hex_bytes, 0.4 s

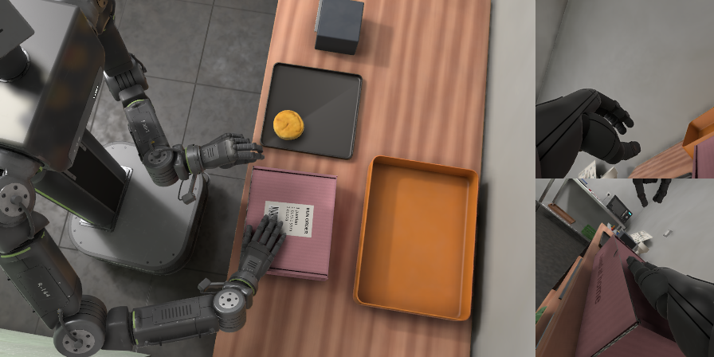R -21 1249 176, 16 93 33, 39 -37 84, 26, tips 46 87 62, 23 121 81, 4 131 84, -15 122 81, -33 103 72. L -24 1094 356, 83 53 16, -52 85 -10, 18, tips 13 -24 105, 20 -55 105, 5 -54 105, -9 -34 55, -18 -33 50. Base. Camera 1284, 0 96 27, 100 0 0

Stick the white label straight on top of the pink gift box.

76E89B5D6800800800AFA8008008008008008008018087F18008008008008008008007FF805800800800C45800800800800800800800800800800800800800800800800800800
